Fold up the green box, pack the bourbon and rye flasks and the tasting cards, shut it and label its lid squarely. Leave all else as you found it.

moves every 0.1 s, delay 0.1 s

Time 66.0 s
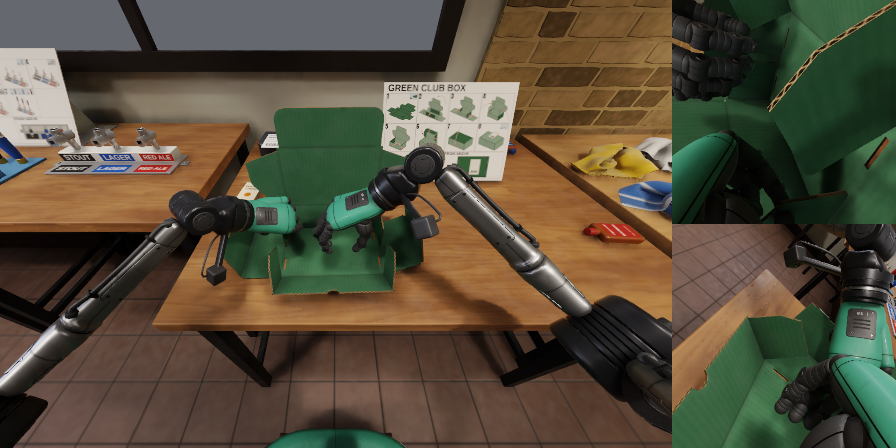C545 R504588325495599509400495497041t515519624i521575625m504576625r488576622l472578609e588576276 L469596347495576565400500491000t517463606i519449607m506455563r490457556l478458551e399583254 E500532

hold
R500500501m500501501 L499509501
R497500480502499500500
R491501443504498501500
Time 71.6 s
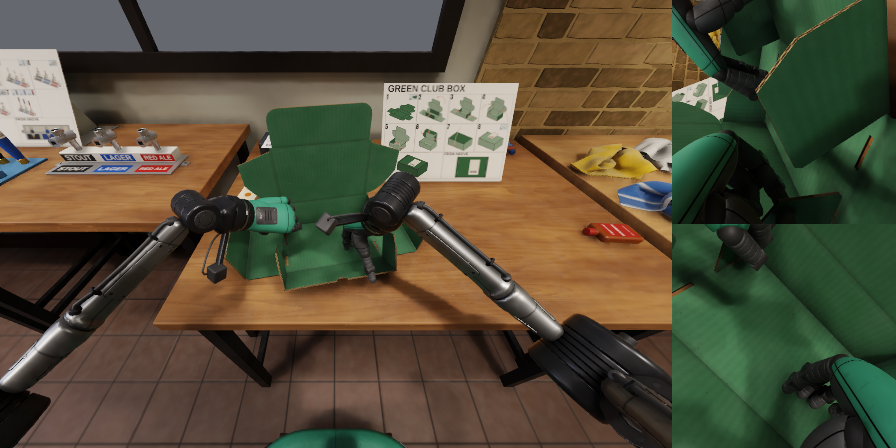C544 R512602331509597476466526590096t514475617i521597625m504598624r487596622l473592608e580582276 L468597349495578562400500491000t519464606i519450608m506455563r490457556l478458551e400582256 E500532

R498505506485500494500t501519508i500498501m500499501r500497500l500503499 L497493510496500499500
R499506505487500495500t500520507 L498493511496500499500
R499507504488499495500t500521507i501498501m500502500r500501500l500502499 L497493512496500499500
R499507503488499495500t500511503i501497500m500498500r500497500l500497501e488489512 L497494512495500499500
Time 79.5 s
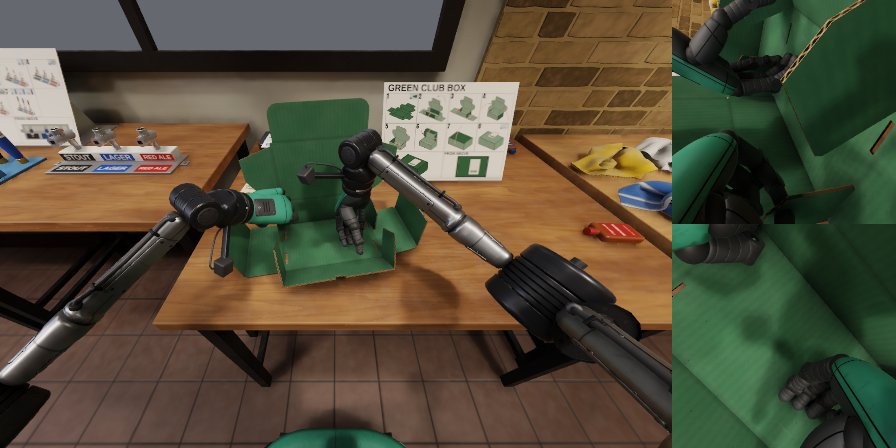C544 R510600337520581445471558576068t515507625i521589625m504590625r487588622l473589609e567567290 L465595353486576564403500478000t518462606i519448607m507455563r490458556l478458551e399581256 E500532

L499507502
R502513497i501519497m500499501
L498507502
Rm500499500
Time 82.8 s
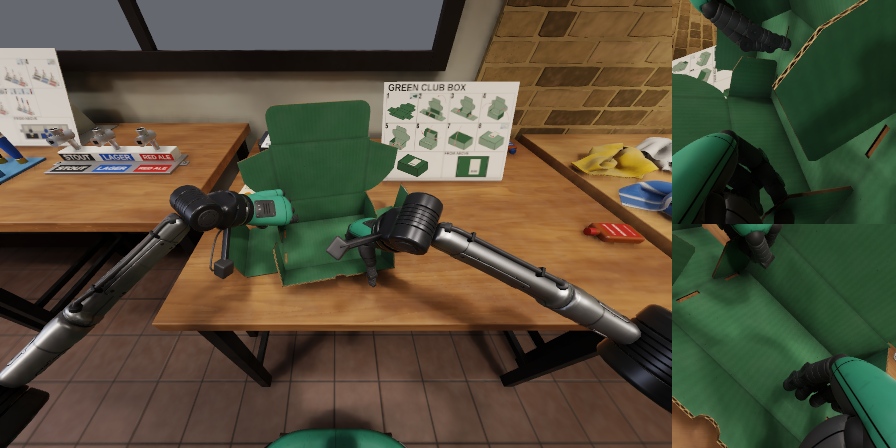C545 R514602325500600500464500593096t515491624i521602625m504602626r487603622l472600604e599574269 L465596352486576563403500478000t518462605i519448607m507455563r490458556l478458551e399582255 E500532

R497504511492500497500
R496503512488500495500
R497504510487500495500
R497507507489500496500t500502501
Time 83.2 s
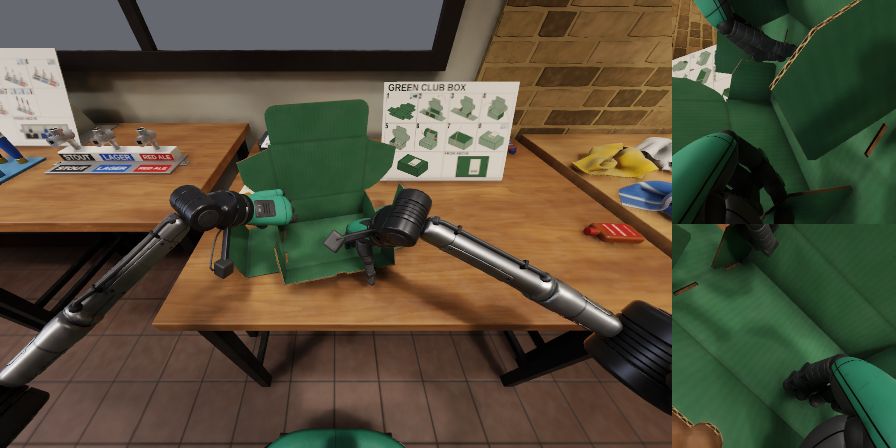C545 R513603329505599488464513592096t515489623i521602625m503602626r487603622l472600604e592573276 L465596352485576563403500477000t518462605i519448607m507455563r490458556l478458551e399581256 E500532

R499510503492500497500
Rt501506501m501503500 L500507501
Rt502509503m501503501
L500508501
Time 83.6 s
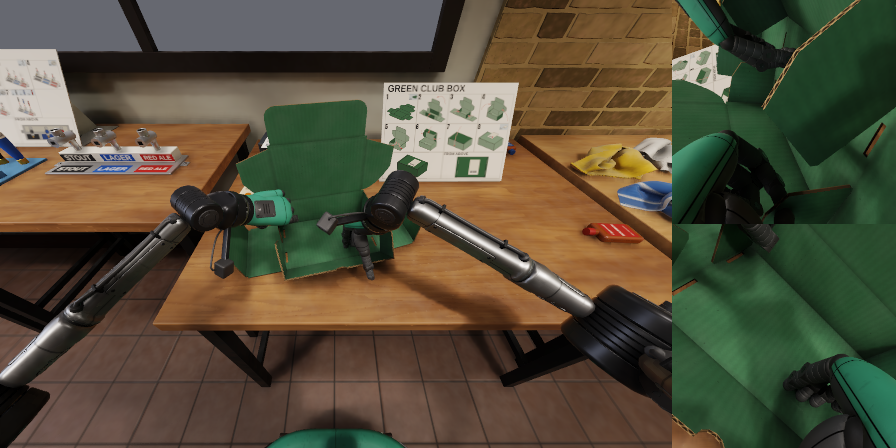C544 R513603331507598482464519591096t514487623i521602625m504600624r487603622l472600604e590572278 L465596353485576563403500477000t518462606i519448607m507455563r490458556l478458551e399582256 E500532

Rt501508502m501504501
R500510502493500498500t501504501i500497500m501498501r500496500l500497501
R498508505488500496500t501512504i500493502m500495502r500492500l500495503
R498507506485500494500t501523505i500487503m500492502
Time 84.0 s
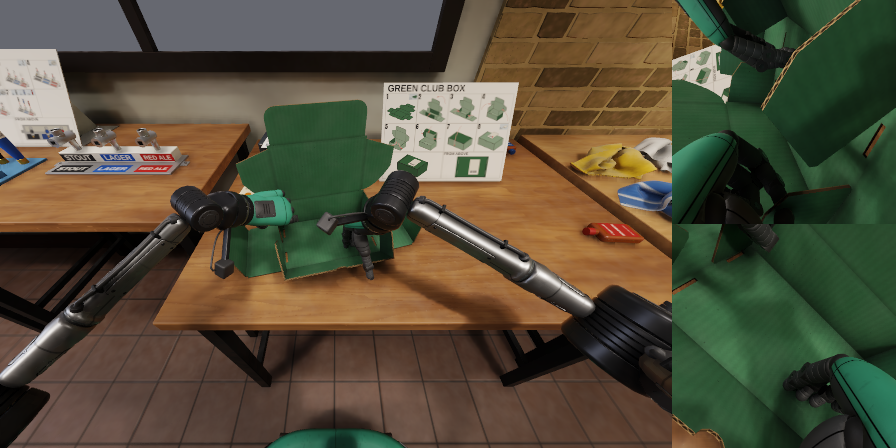C544 R513603331508598479465522591096t515487623i521601625m504599624r487600622l473597606e588572280 L465596353485576564403500477000t517462606i519448608m507455563r490458556l478458551e399582256 E500532

R498507505484500494500t501528505i500486503m500492501
R498508505485500494500
R498509505486500494500t502524504i500488502 L500507502
R499509504488500495500t502517503i500493501m500501500
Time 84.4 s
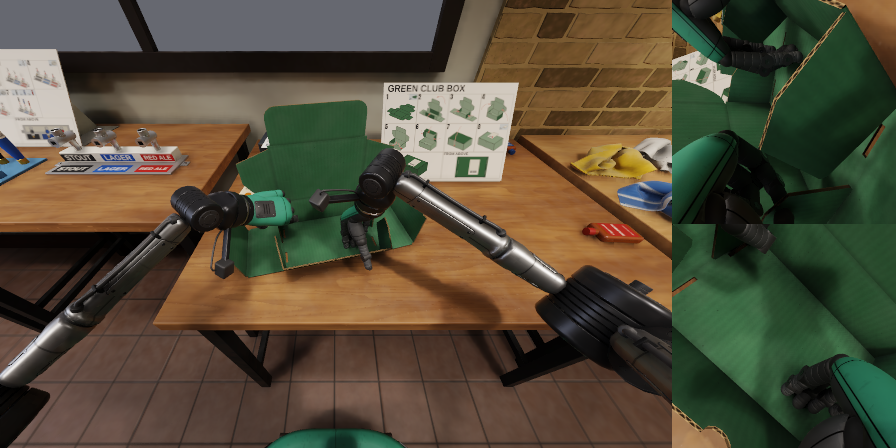C544 R512601333514592463466539586083t513495625i521595627m504591626r487595622l472595607e580569286 L465596353485576564403500477000t517462606i519448608m507455563r490458556l478458551e399582256 E500532

R500511501492500496500t502510502i500497500m500502500
Rt501503501i501500500m500503500
Rt501501500i501501500m500503500
hold
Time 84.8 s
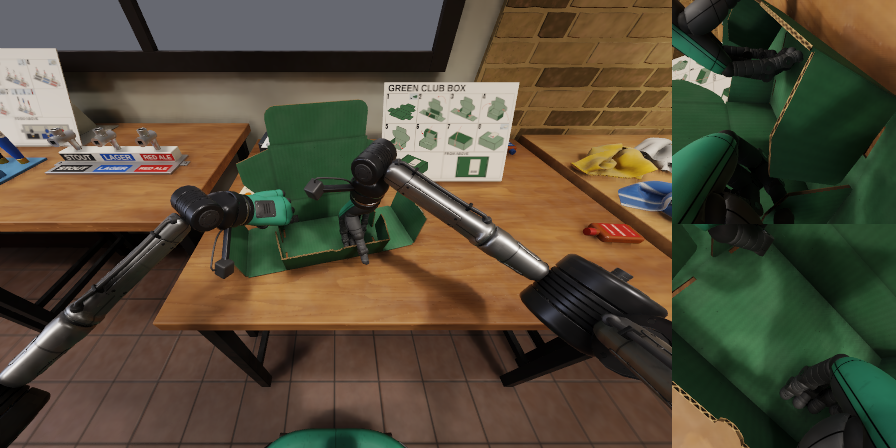C544 R511600334516589458467545583081t514497626i520593627m504593626r487595622l472595607e579568287 L465596353485576563403500477000t517462606i519448608m507455563r490458556l478458551e399582256 E500532

Rt501506501
Rt501507501i501500500m500499500 Lt504483489r500499500
R501511500493500497500t501515502i500496500m500497500
R500511503489500495500t501525502i500490501m500494500
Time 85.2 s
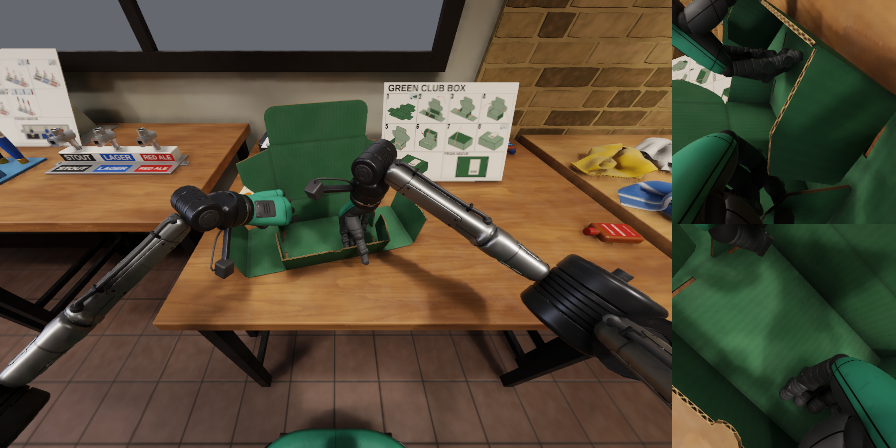C544 R511600334516589457468545583077t515500626i520592627m504593626r487595622l472595607e578568287 L465596353485576563403500477000t518462606i519448608m507455563r490457556l478458551e399582256 E500532

R499510505485500493500t501524501
R499510505484500493500t501524499i500487499m500492499r500496500l500497501
R499509505486500494500t501517498i500492498r500494500l500495502
R499508504488500495500t501513497i500494498m500494499r500494500l500494502e483489509
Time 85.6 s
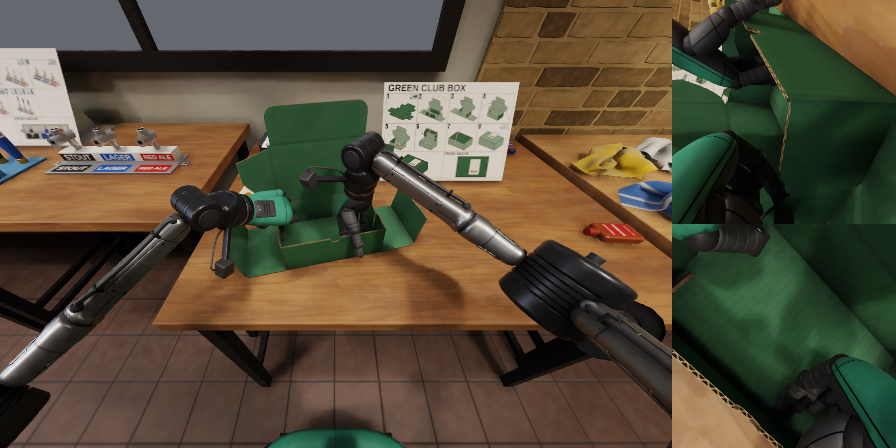C545 R511600335521580444471559575046t515521627i520579627m504585625r487590621l472593608e572565290 L465596353486576563403500477000t518462606i519448607m507455563r490457556l478458550e400582256 E500532

R500506504491500496500t502524491i500478495m501475498r500492500l500491501e488489507
R500505504t501515494i500484497m500479499r500489500l500487500
Rt500504498i500492499m500487500r500485500l500485500
Rt499496501i500496499m500496500r500484500l500484500
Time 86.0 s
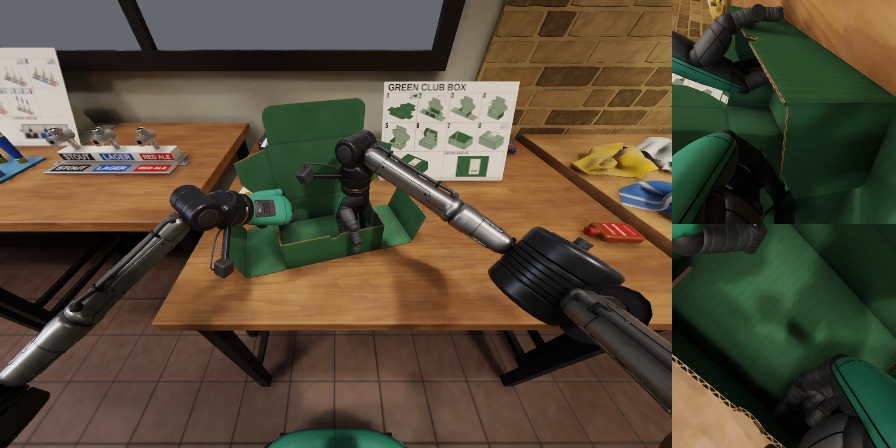C545 R511601336524575438473566570021t516530622i520567625m504567625r487576622l472577609e567561292 L465596353485576563403500477000t518462606i519448608m507455563r490457556l478458550e399581256 E500532

Rt499496502i501499500m500499501r500486500l500487500
Rt500496501i501500500r500492500 L500502501502500501500
Rt500497500 L499505500507500502500
Rt500498500i500501500 L500507500512500503500
